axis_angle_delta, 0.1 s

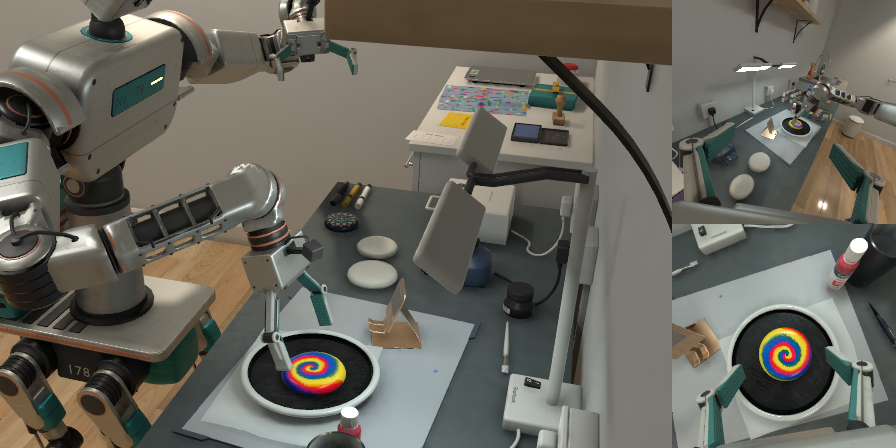R 657 -388 85, 33 -6 -94, -17 -99 0, 128. L 508 144 377, 46 -84 -29, -88 -47 -4, 144. Camera 1000 -1371 816, -26 86 -44, 96 29 1

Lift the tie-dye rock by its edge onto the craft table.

right position: 1.1 -0.2 -3.1; rotation: 0.65 -0.64 0.41 0.2
left position: 0.0 0.0 0.0
